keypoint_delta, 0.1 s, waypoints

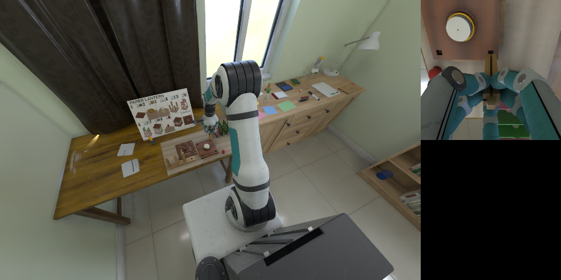R 0 724 623, 3 100 1, 52 -2 85, 15, tips 0 -14 146, 13 -5 146, 9 13 146, -10 13 147, -14 -4 146. Base. Head -22 53. Camera 1621, 0 80 60, 100 0 0

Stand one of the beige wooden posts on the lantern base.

R499509499509500514493500488t499507496i493508495m491490492r509486491l510504494 B500500500 E504497
